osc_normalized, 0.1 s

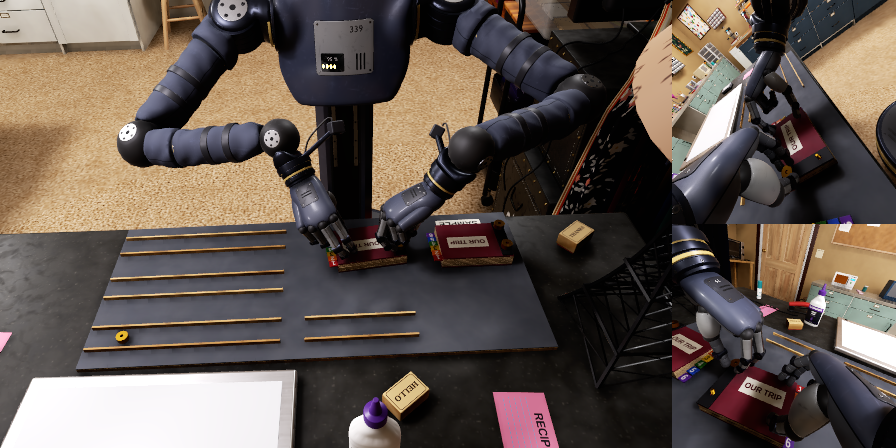R 483 -16 813, 2 44 -90, 99 13 9, 46, tips 16 17 125, 24 78 125, 6 78 125, -10 40 66, -21 39 59. L 494 86 816, 0 0 -100, -18 98 1, 11, tips 22 -35 123, 24 -60 125, 5 -62 125, -10 -43 56, -22 -42 51. Base. Camera 1180 -25 1491, -74 -1 -68, 2 100 -4

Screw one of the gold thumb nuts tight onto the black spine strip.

[0.000, 0.000, 0.000, 0.000, 0.000, 0.000, -0.05, 0.000, 0.000, 0.000, 0.000, 0.000, 0.000, 0.000, 0.000, 0.000, 0.000, 0.000, 0.000, 0.000, 0.000, 0.000, -0.004, -0.001, -0.002, 0.003, 0.000, 0.261, 0.66, -0.001, 0.007, -0.003, 0.001, -0.006, -0.003, 0.000, 0.000, 0.000, 0.000, 0.000, 0.000, 0.000, 0.000, 0.000, 0.000, 0.000, 0.000]
